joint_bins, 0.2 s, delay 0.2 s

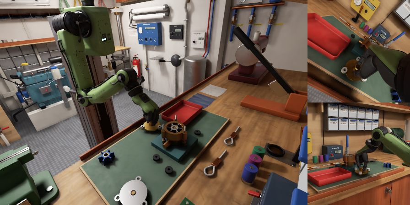R joints 7 10 116 -87 17, 498 -225 948, -1 0 -100, 97 -25 -1, 7, tips 15 31 124, 15 62 125, 6 45 63, -10 42 56. Torso joints 802. Camera 772 -700 1347, -41 77 -48, 90 44 -6

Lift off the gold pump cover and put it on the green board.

128 128 127 129 128 0 127 116 132 127 140 132 128 128 128 128 129 128 128
